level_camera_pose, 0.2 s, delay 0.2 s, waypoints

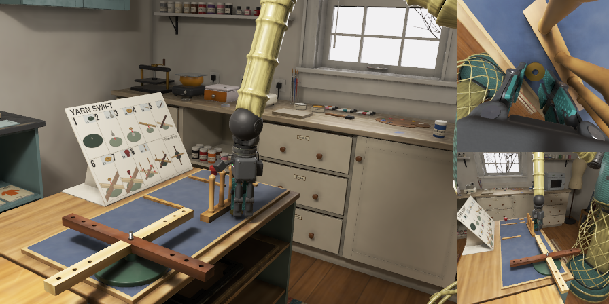R 55 485 1123, 0 100 0, -14 0 99, 34. Base. Camera 525, 1 28 96, 100 -4 0
R514621531500600500486500599034 B500500500

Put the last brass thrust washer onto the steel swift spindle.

R513598530501600501486500599025 B500500499
